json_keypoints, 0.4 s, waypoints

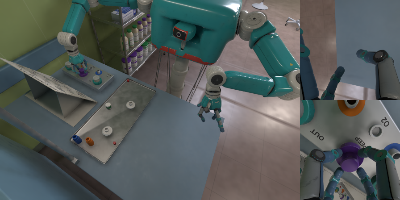R 420 -539 932, 0 0 -100, 4 100 0, 41, tips 0 -27 123, 28 0 123, 0 27 123, -27 0 123. L 418 272 993, 27 28 -92, 66 -75 -4, 36, tips 0 25 124, 96 0 108, 0 -24 123, -96 0 108. Base. Camera 847 161 1578, -54 -25 -81, -46 88 3
{"right": {"points": [419.7, -539.1, 1051.5, 418.7, -569.1, 931.4, 421.2, -508.1, 931.7], "thumb": [0.0, -27.3, 123.3], "index": [27.7, 0.0, 122.9], "middle": [0.0, 27.1, 122.9], "ring": [-26.7, 0.0, 123.1]}, "left": {"points": [385.4, 237.8, 1103.8, 436.4, 250.8, 992.4, 399.8, 292.5, 994.4], "thumb": [0.0, 24.9, 123.6], "index": [96.5, 0.0, 108.3], "middle": [0.0, -24.1, 123.4], "ring": [-96.3, 0.0, 108.4]}, "base": [0.0, 0.0, 0.000]}

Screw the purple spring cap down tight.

{"right": {"points": [419.3, -539.1, 1050.8, 442.4, -559.3, 930.8, 396.9, -518.0, 930.8], "thumb": [0.0, -27.5, 123.3], "index": [27.6, 0.0, 122.8], "middle": [0.0, 27.0, 122.9], "ring": [-27.1, 0.0, 123.3]}, "left": {"points": [384.5, 237.6, 1103.1, 436.8, 250.7, 992.3, 399.6, 292.9, 994.0], "index": [96.0, 0.0, 108.6], "middle": [0.0, -24.9, 123.5], "ring": [-96.0, 0.0, 108.5]}, "base": [0.7, 0.0, 0.000]}
